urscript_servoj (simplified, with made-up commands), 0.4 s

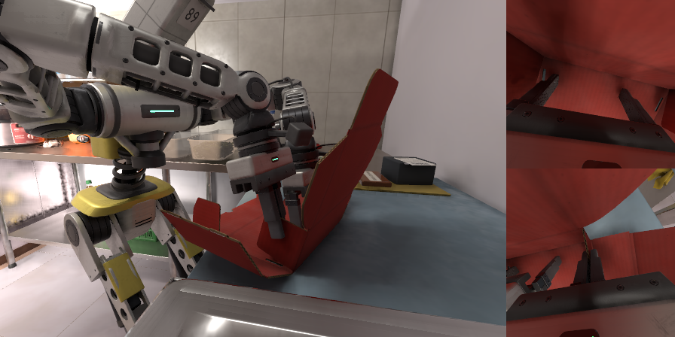R joints 112 28 -114 96 -89 68 70, 518 -108 67, 32 -1 -95, -4 -100 0, 3. L joints 101 15 -109 83 -89 71 67, 519 37 17, 21 0 -98, -2 -100 0, 110. Torso joints 284. Base. Camera 677 -424 249, -53 81 -24, 83 55 1
right: servoj([1.9546, 0.4823, -1.9926, 1.6788, -1.5581, 1.1865, 1.2254])
right: rq_move(249)
left: servoj([1.7594, 0.2660, -1.8985, 1.4475, -1.5500, 1.2334, 1.1658])
left: rq_move(0)
set_torso([0.284])
set_base([0.000, 0.000, 0.0000])

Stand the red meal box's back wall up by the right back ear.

right: servoj([1.9730, 0.5160, -2.0628, 1.8915, -1.8328, 1.1151, 1.4975])
right: rq_move(247)
left: servoj([1.7424, 0.2612, -1.9106, 1.4337, -1.5582, 1.2231, 1.1745])
set_torso([0.283])
set_base([0.000, 0.000, 0.0002])
